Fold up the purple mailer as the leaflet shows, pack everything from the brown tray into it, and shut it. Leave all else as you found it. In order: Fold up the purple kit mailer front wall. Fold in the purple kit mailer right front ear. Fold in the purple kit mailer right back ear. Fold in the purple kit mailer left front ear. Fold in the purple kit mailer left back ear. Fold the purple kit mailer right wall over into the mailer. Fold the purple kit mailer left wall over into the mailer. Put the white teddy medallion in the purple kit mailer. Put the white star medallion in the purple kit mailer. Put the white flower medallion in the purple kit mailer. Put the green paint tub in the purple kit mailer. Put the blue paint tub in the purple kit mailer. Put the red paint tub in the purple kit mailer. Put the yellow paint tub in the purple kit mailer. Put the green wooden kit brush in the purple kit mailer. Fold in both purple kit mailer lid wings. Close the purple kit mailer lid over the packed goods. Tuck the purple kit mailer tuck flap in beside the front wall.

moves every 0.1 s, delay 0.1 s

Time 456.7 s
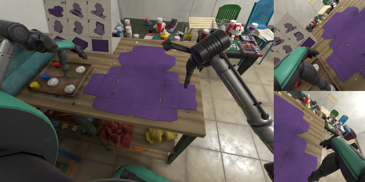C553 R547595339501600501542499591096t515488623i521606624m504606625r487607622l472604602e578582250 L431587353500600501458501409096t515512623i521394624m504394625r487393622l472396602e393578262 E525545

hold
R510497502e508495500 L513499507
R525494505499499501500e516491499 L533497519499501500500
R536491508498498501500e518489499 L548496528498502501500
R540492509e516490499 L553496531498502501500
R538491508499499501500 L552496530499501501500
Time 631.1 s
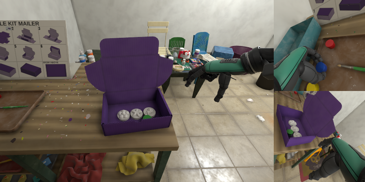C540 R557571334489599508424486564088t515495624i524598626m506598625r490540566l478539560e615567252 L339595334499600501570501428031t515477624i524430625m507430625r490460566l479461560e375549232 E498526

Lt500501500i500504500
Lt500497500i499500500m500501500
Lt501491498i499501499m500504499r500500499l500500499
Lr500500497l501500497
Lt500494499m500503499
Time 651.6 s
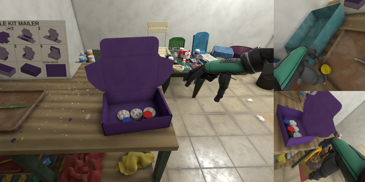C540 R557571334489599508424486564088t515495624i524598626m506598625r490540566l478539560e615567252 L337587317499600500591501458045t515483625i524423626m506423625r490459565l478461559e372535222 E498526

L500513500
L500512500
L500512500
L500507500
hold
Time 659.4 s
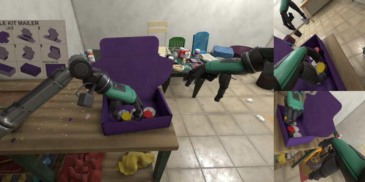C540 R557570334489599508424486564088t515495624i524598626m506598625r490540566l478539560e615567252 L492588321501600500402501480044t515483625i524423626m507424626r490459562l479460556e407571270 E498526

L499469499r500500502l500500502
L490460501500497500500r500500502
L474469505500491500500l501500501
L457484508500485500500r500501501l501500501
L444496509500481500500r500501501e463492472
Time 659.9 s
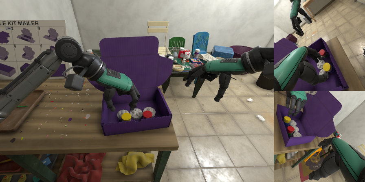C540 R557570334489599508424486564088t515495624i524598626m506598625r490540566l478539560e615567252 L487576321501600500403501475045t515483625i524423626m507424626r490459565l478461559e405566271 E498526

L438501510500479500500
L437502510500478500500
L438502510500479500500
L438502510500479501500
L437502510499479501500
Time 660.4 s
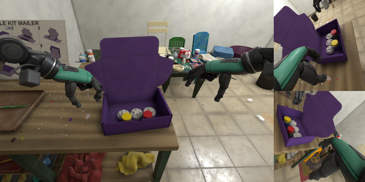C540 R557570334489599508424486564088t515495624i524598626m506598625r490540566l478539560e615567252 L457575327502600501419502442045t515483625i524423626m507424626r490460566l479461559e388562255 E498526

L437502510499478501500
L438502511500478500500
L438502511500478500500
L437502511500479501500e488480477
L437502510500479501500
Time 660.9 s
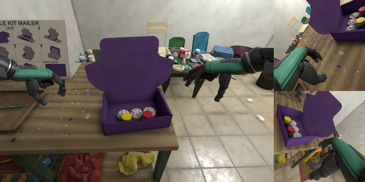C540 R557570334489599508424486564088t515495624i524598626m506598625r490540566l478539560e615567252 L424576332501600501447501415045t515483625i524423626m507424626r490460566l479461559e378554239 E498526

L438503510500478501500
L439505510500478501500
L441511510500479501500
L443521510500481501500
L444528510501481501500
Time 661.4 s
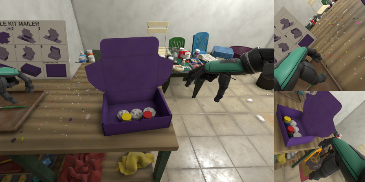C540 R557571334489599508424486564088t515495624i524598626m506598625r490540566l478539560e615567252 L392579338500600501483501402045t515483625i524423626m506424626r490460566l479461559e374548232 E498526

L445531509501481500500
L458525507500485500500
L479513504500492501500
hold
hold
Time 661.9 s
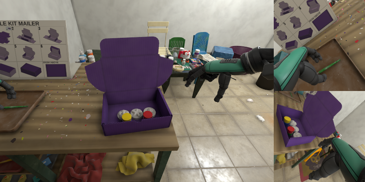C540 R557571334489599508424486564088t515495624i524598626m506598625r490540566l478539560e615567252 L369591341501600501510501400045t515483625i524423626m506424626r490460566l479461559e375551233 E498526

hold
hold
hold
Lt500503500i499496501m499504498
Lt500512501i496486502m499518487
Lt500522500i494480500m499531468
